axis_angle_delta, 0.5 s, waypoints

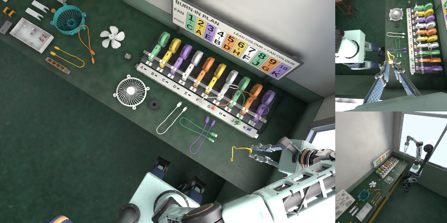R 374 -126 440, -9 42 -90, 97 22 1, 15. Base. Camera 205 109 1232, 16 12 -98, 52 -85 -1

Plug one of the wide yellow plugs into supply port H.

rotation: -0.40 0.65 -0.65 0.6; gripper: 0.0
base: -0.3 1.2 0.0
